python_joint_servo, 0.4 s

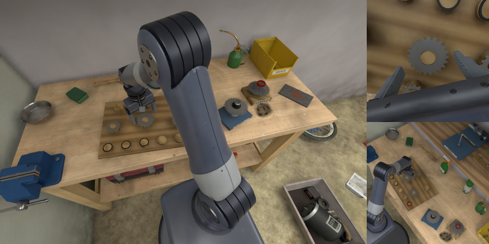R joints -21 38 86 0 55 0, 494 164 75, 1 0 -100, -36 93 0, 95. Torso joints 534. Camera 10 132 668, 55 -17 -82, -30 -95 0
arm.servo_j([-0.361, 0.666, 1.506, -0.002, 0.962, -0.001])
arm.gripper.move(0.095)
torso.move(0.534)

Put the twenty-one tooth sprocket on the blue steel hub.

arm.servo_j([-0.362, 0.690, 1.520, -0.002, 0.924, 0.001])
